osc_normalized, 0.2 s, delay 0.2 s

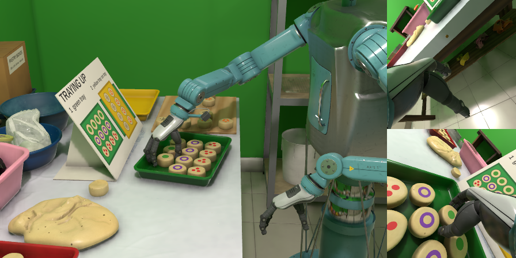R 604 12 803, 0 0 -100, 90 44 0, 63, tips 15 8 124, 22 86 125, 5 86 125. L 275 240 695, 0 0 -100, -100 0 0, 96, tips 15 12 123, 21 -106 124, 4 -106 125. Base. Camera 560 1309 1449, -3 -92 -39, -100 4 -1

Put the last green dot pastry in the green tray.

[-0.004, -0.010, 0.159, 0.000, 0.000, -0.020, -0.33, 0.000, 0.000, 0.000, 0.000, 0.000, 0.000, 0.000, 0.000, 0.000, 0.000, 0.000, 0.000, 0.000, 0.000, 0.000, -1.00, 0.000, 0.000, 0.000, 0.000, 0.000, 0.000, 0.000, 0.000, 0.000, 0.000, 0.000, 0.000]
